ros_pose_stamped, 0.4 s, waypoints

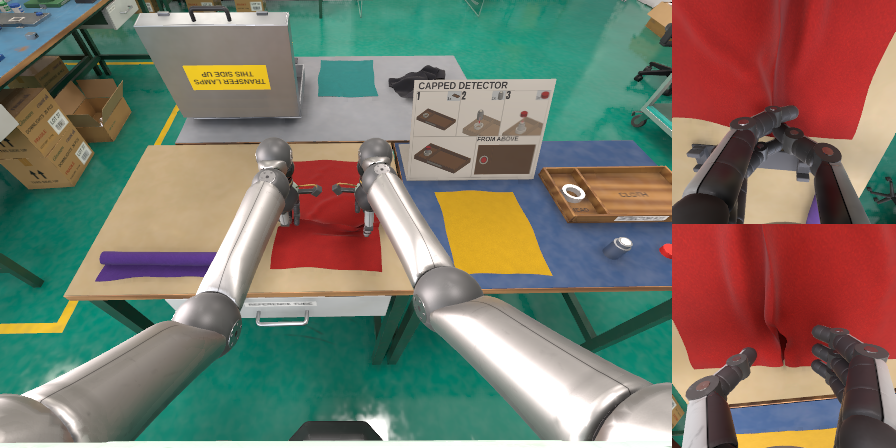R 683 -87 841, 2 1 -100, 100 -2 2, 64, tips 0 -41 145, 23 40 146, 0 40 147, -23 40 146. L 666 129 861, 6 0 -100, -100 2 -6, 0, tips 0 -3 141, 23 6 143, 0 -19 147, -23 -7 144. Base. Head 0 52. Camera 132 0 1523, 62 0 -79, 0 -100 0
right_pose: {position: {x: 0.6833, y: -0.0867, z: 0.8405}, orientation: {x: 0.713, y: 0.701, z: 0.011, w: 0.006}}
right_gripper: {position: 0.0641}
right_thumb: {thumb_x: 0.0000, thumb_y: -0.0414, thumb_z: 0.1451}
right_index: {index_x: 0.0230, index_y: 0.0399, index_z: 0.1464}
right_middle: {middle_x: 0.0000, middle_y: 0.0404, middle_z: 0.1465}
right_ring: {ring_x: -0.0230, ring_y: 0.0402, ring_z: 0.1462}
left_pose: {position: {x: 0.6661, y: 0.1287, z: 0.8609}, orientation: {x: -0.701, y: 0.713, z: -0.020, w: 0.021}}
left_gripper: {position: 0.0000}
left_thumb: {thumb_x: 0.0000, thumb_y: -0.0035, thumb_z: 0.1415}
left_index: {index_x: 0.0230, index_y: 0.0060, index_z: 0.1431}
left_middle: {middle_x: 0.0000, middle_y: -0.0191, middle_z: 0.1470}
left_ring: {ring_x: -0.0230, ring_y: -0.0067, ring_z: 0.1441}
base: {forward: 0.0000, left: 0.0000, turn_left: 0.000}
head: {pan: -0.002, tilt: 0.901}

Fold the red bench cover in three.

right_pose: {position: {x: 0.6840, y: -0.0865, z: 0.8254}, orientation: {x: 0.713, y: 0.701, z: 0.008, w: 0.003}}
right_gripper: {position: 0.0649}
right_thumb: {thumb_x: 0.0000, thumb_y: -0.0419, thumb_z: 0.1451}
right_index: {index_x: 0.0230, index_y: 0.0403, index_z: 0.1464}
right_middle: {middle_x: 0.0000, middle_y: 0.0407, middle_z: 0.1465}
right_ring: {ring_x: -0.0230, ring_y: 0.0406, ring_z: 0.1462}
left_thumb: {thumb_x: 0.0000, thumb_y: -0.0074, thumb_z: 0.1389}
left_index: {index_x: 0.0230, index_y: 0.0060, index_z: 0.1430}
left_middle: {middle_x: 0.0000, middle_y: -0.0103, middle_z: 0.1443}
left_ring: {ring_x: -0.0230, ring_y: -0.0064, ring_z: 0.1440}
base: {forward: 0.0001, left: 0.0002, turn_left: 0.000}
